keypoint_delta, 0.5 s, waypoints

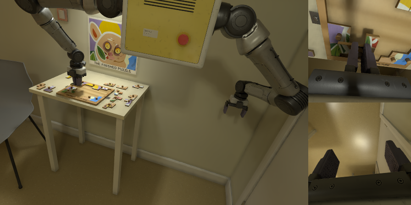R 566 533 947, 0 100 0, 98 0 -21, 94. L -402 516 1046, 0 100 0, 96 0 -27, 10. Base. Camera 1340, 7 49 87, 99 -14 0

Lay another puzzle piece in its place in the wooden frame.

R500500500 L481518448491500501510500497 B500500500
